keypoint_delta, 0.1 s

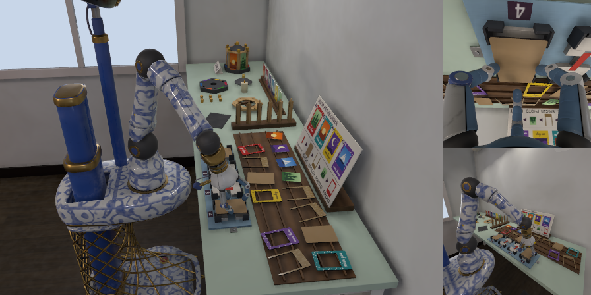R 42 837 1027, 33 94 5, 33 -17 93, 61, tips 0 -41 146, 34 24 146, -29 17 145. Base. Camera 895, 0 52 85, 100 0 0

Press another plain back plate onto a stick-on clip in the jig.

R497509501508496513498501486t500506499i494492498m500500500 B500500500
